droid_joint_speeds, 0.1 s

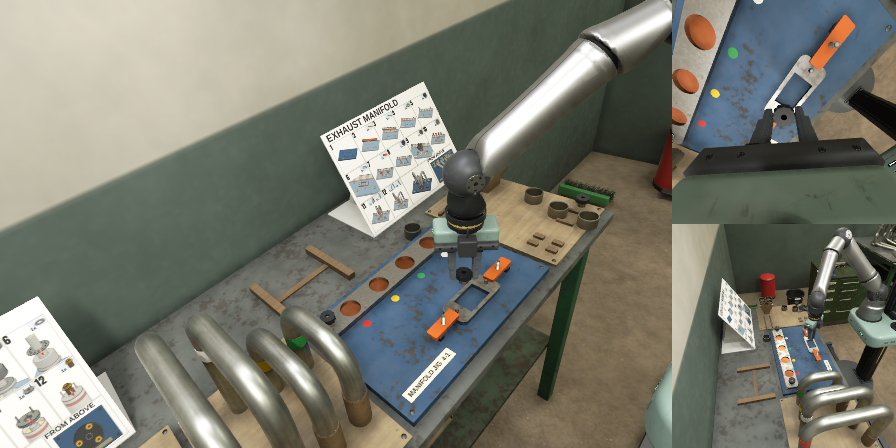R joints 28 40 61 114 -45 53 -74, 472 149 89, 0 0 -100, -75 -66 0, 31. Torso joints 536. Base. Camera 133 662 675, 67 -47 -58, -66 -74 -16

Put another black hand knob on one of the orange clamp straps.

[-0.34, 0.38, 0.25, -0.17, -0.41, 0.30, -0.80, 1.00, 0.006, 0.000, 0.000, 0.00]
